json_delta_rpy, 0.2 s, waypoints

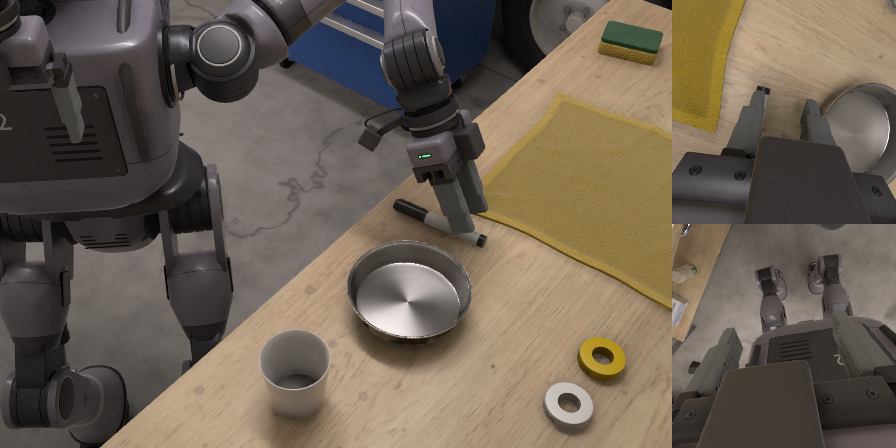R 274 54 237, 0 0 -100, 0 -100 0, 94. L 275 555 65, 39 34 -85, 82 -55 16, 39. Camera 933 335 754, -69 5 -72, 8 100 0

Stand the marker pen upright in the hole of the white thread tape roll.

{"right": {"position": {"x": 0.0, "y": -0.1, "z": 0.0}}, "left": {"position": {"x": -10.3, "y": -8.5, "z": 4.7}, "rotation": {"roll": 0.0, "pitch": 0.3, "yaw": -0.4}}}
